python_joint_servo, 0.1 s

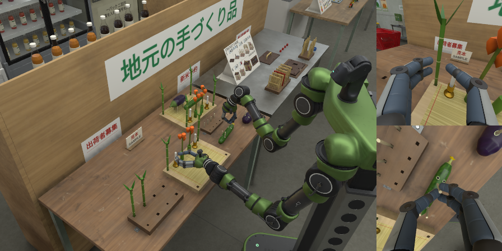R joints 49 16 105 29 -100 124, 429 -567 98, -8 -11 -99, -96 -27 11, 0, tips 0 -6 145, 12 8 147, -12 3 145. L joints -36 12 82 60 -13 33, 669 -144 152, 99 -11 -6, -11 -99 2, 24, tips 0 21 146, 12 -20 146, -12 -20 147. Torso joints 593. Base. Camera 466 1050 1372, 10 -76 -64, -99 -16 3
right.servo_j([0.852, 0.276, 1.835, 0.505, -1.743, 2.163])
right.gripper.move(0.000)
right.move_thumb(0.000, -0.006, 0.145)
right.move_index(0.012, 0.008, 0.147)
right.move_middle(-0.012, 0.003, 0.145)
left.servo_j([-0.621, 0.212, 1.436, 1.054, -0.221, 0.579])
left.gripper.move(0.024)
left.move_thumb(0.000, 0.021, 0.146)
left.move_index(0.012, -0.020, 0.146)
left.move_middle(-0.012, -0.020, 0.147)
torso.move(0.593)
base.move(0.000, 0.000, 0.000)

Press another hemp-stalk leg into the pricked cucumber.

right.servo_j([0.853, 0.276, 1.833, 0.506, -1.745, 2.163])
right.move_thumb(0.000, -0.001, 0.141)
right.move_index(0.012, 0.000, 0.144)
right.move_middle(-0.012, 0.000, 0.144)
left.servo_j([-0.621, 0.211, 1.438, 1.055, -0.222, 0.579])
left.gripper.move(0.025)
left.move_thumb(0.000, 0.022, 0.146)
left.move_middle(-0.012, -0.021, 0.147)
